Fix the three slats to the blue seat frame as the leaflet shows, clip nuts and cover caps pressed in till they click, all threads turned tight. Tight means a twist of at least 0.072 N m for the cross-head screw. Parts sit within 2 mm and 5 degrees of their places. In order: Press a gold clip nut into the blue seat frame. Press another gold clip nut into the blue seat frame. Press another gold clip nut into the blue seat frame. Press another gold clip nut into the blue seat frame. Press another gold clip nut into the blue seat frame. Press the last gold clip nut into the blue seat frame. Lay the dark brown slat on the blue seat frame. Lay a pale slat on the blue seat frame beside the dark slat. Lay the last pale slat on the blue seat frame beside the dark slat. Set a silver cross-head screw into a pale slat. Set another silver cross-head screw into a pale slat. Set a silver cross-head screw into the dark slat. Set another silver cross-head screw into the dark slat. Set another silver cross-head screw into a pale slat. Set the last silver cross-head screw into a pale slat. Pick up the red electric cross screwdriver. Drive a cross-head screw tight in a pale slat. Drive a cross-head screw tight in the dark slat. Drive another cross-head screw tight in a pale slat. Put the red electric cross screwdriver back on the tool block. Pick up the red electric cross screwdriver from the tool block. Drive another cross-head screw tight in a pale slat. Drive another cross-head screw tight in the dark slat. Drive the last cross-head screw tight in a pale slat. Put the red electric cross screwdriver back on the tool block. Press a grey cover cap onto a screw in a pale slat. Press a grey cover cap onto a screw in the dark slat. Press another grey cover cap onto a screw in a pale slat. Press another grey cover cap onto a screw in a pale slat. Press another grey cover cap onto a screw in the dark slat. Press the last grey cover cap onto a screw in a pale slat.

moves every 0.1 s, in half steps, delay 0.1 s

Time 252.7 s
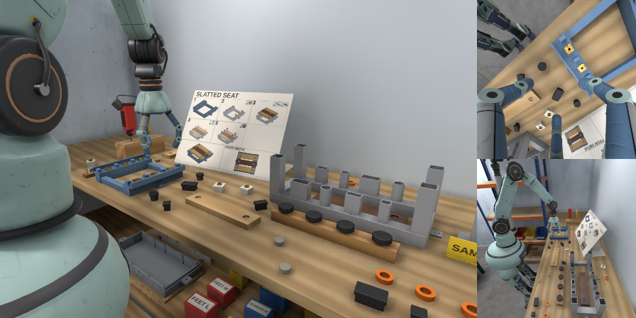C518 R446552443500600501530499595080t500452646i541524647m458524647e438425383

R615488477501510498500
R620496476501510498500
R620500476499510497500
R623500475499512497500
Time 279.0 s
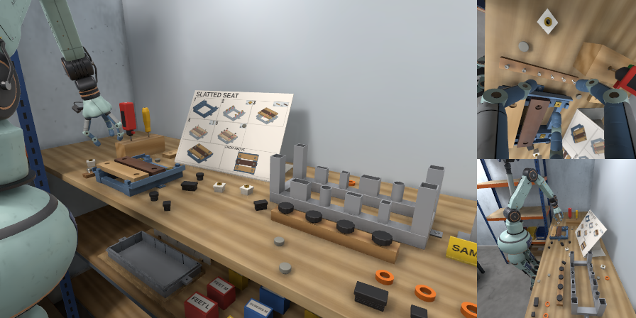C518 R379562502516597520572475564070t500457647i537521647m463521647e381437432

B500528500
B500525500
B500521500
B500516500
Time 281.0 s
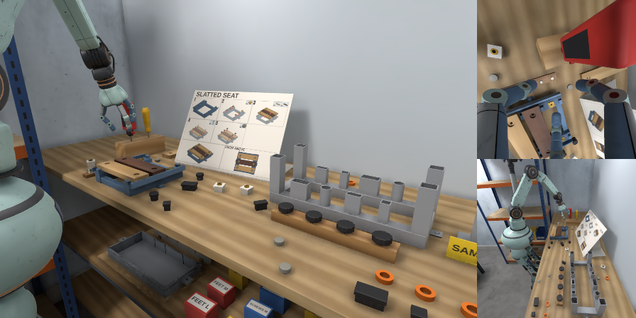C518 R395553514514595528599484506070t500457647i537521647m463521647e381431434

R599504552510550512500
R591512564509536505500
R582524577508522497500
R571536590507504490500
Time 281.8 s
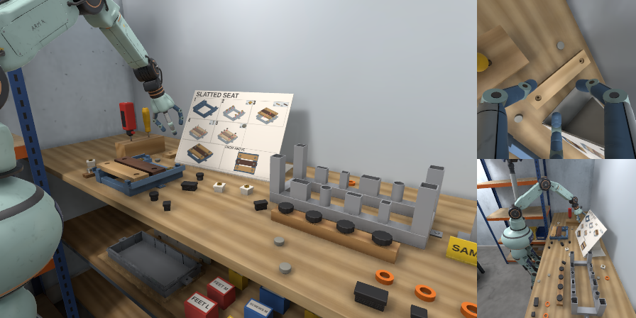C518 R432565551526591533596480480070t500457647i537521647m463521647e397462458

R537534559505486487500
R529520523
R518512496505498498500
R511518492505500503500
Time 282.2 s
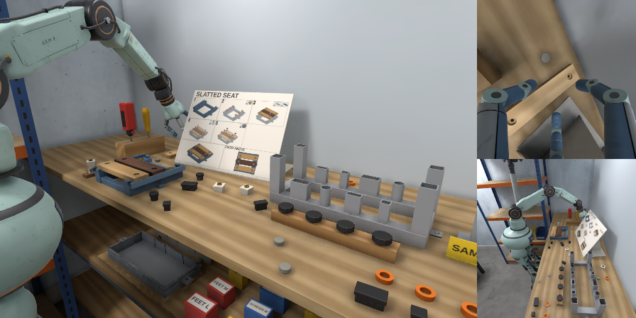C518 R438570558529589536596475485070t500457647i537521647m463521647e399471462

R510526498
R508522502
hold
hold
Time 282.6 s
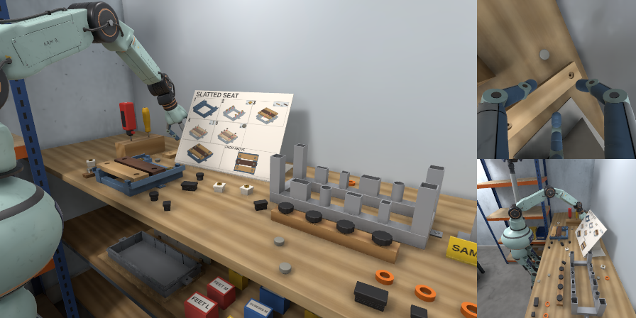C518 R440574557528588538596477484070t500457647i537521647m463521647e401473462

hold
R504514497
R507530495
R507542495500502500500
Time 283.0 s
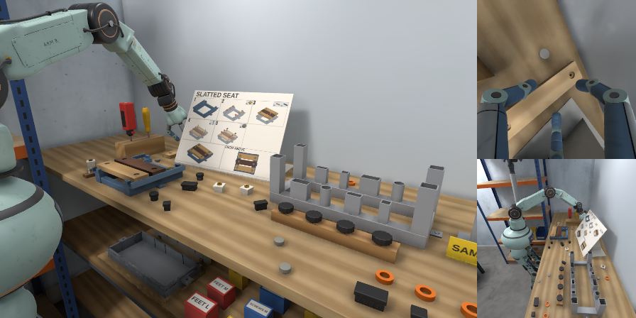C518 R441577556528588538596477484070t500457647i537521647m463521647e401475463

R505546494
R504536497
R501524498
R500510500
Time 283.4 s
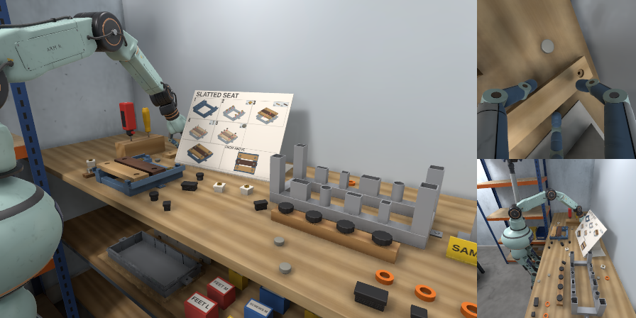C518 R442584556528588538596477483070t500457647i537521647m463521647e402479464

hold
hold
Rt500506500i495497500m505497500
Rt500512500i489494500m511494500
Rt500513500
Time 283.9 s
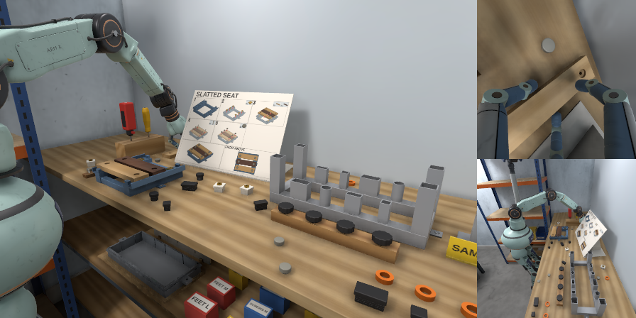C518 R442585556528588538596477483065t500460647i535520647m465520647e402480464

Rt500503499i496498499m504498499
Rt500508496i491495496m511492495
Rt500515494i483490492m520485491
R500500500t500520493i480488490m523484489
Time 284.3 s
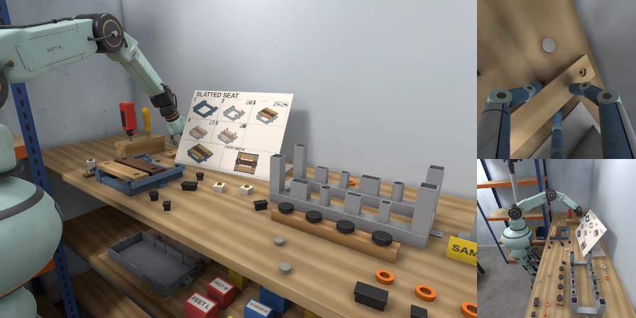C518 R442585556528588538596477483046t500466646i521512643m472520646e402480464

Ri486492494m520483491
Rt500522493i492495497m518479490
Ri497498500m515476491
Rm514475491
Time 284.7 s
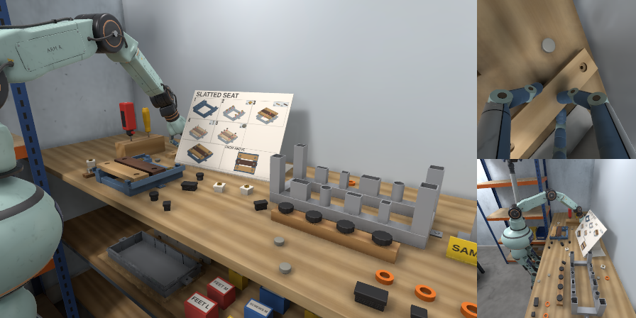C518 R442585556528588538596477483033t500467646i507504637m478523645e402480464

Rt500520493m514474491
Rm514473490
R498498499t500522491i499499499m516472488
R488494492500502500500t500523491i498499499m517471488
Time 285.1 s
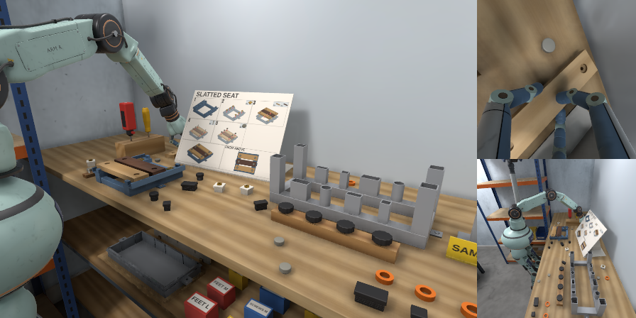C518 R442585556528588538596477483033t500467646i507504638m476522645e402480464

R480492483500506500500i497499498m518471487
R475498478500508500500m518470487
R477506479500506500500t500518494i499500500m517478491
R486506488500504500500t500506498i501500500m505493498
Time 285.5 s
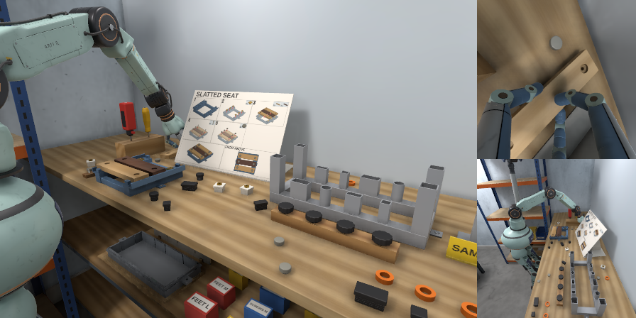C518 R437585552530588537595477479031t500467646i504503636m476522645e400476464

R494500495t500499500i502501501m499500500
Rt500497500i504502501m497501500
R500500500t500495500i506503502m495502500
Rt500493500i519511507m491501500
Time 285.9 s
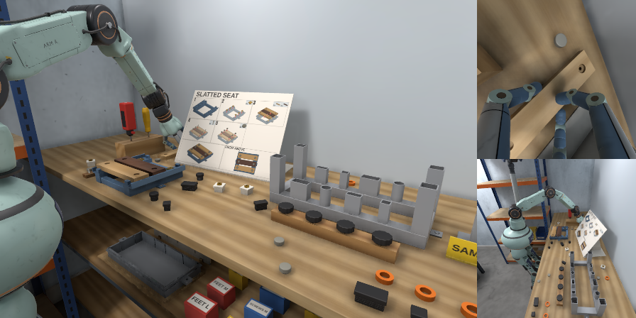C518 R436585551530588536595477478037t500464646i507504637m474524646e399474463

Ri521512508m491498501
Rt500499500i520511507m495496501
Rt500497500i516510503m495498500
R500498500t500496500i512507502m495500500
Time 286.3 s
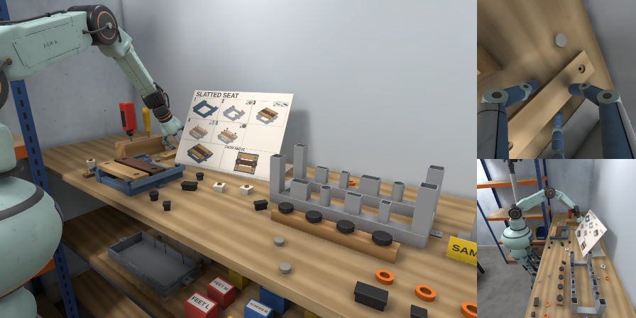C518 R436585551530588536595477478062t500459646i530517646m465521647e399475463

R500496500i508505501
R500496500
Ri502501500
hold
